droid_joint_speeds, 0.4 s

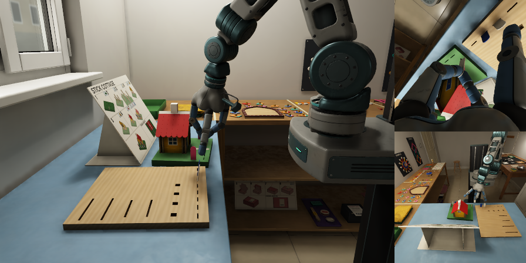R joints -69 100 13 129 5 22 -33, 420 -60 125, 19 -21 -96, 98 1 19, 0, tips 0 -7 156, 105 0 153, 0 8 157, -105 0 153. Torso joints 582. Base. Camera 376 774 382, 8 -95 -29, -100 -8 -1

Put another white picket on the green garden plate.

[0.46, 0.05, 0.39, -0.25, -0.08, -0.11, -0.38, 1.00, 0.000, 0.000, 0.000, -0.002, 0.000, 0.000, 0.000, 0.000, 0.000, 0.002, 0.000, 0.000, 0.000, 0.000, 0.000, 0.000]
